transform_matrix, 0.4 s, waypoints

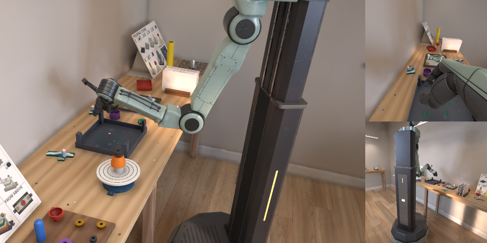R 590 -232 928, 44 -30 -85, -57 -82 0, 11, tips 19 35 149, 21 78 150, 8 52 89, -13 48 80. Base. Camera 516 1171 1678, -19 -85 -49, -98 17 8
matrix: 0.697 -0.568 0.437 0.590 -0.483 -0.823 -0.298 -0.232 0.529 -0.003 -0.848 0.928; gripper: 0.011; thumb: 0.019 0.035 0.149; index: 0.021 0.078 0.150; middle: 0.008 0.052 0.089; ring: -0.013 0.048 0.080
base: 0.000 0.000 0.000

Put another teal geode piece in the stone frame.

matrix: 0.634 -0.645 0.427 0.657 -0.537 -0.764 -0.356 -0.080 0.556 -0.003 -0.831 0.905; gripper: 0.012; index: 0.020 0.078 0.150; middle: 0.007 0.053 0.089; ring: -0.013 0.048 0.079
